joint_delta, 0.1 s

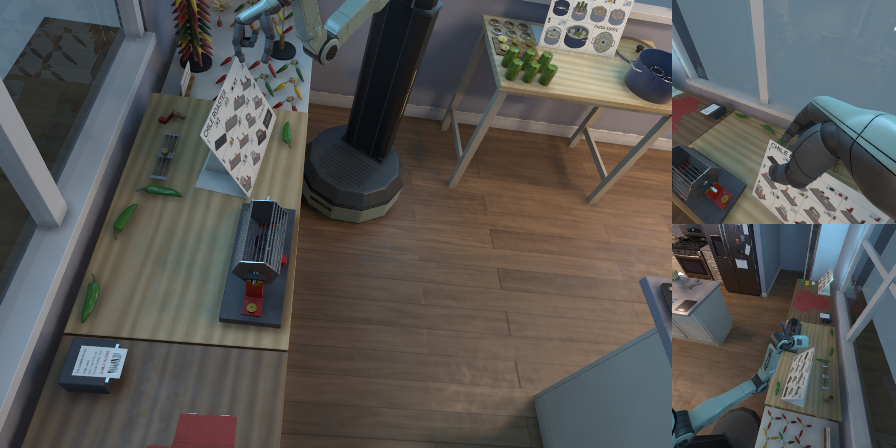R joints 5 62 98 -6 -113 48, 793 -41 481, 39 36 -85, 68 -73 0, 27, tips 19 24 149, 20 88 150, 8 52 90, -14 48 80. Torso joints 600. Base. Camera 1674 724 1352, -53 -23 -81, -58 80 15

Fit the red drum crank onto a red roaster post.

R499500501499500500499t500501500i500500500m500500500r500500500 B500500441
